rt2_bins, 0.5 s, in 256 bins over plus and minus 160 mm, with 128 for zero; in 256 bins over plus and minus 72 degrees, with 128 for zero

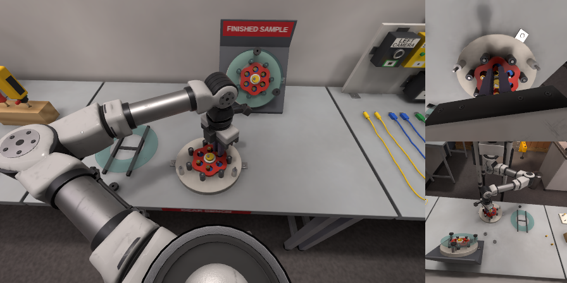R 617 2 61, 0 -1 -100, -74 -67 1, 12. Base. Head 3 50. Camera 247 4 549, 64 3 -77, 5 -100 0

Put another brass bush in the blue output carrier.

0 128 128 120 128 128 128 255 128 128 128 128 128
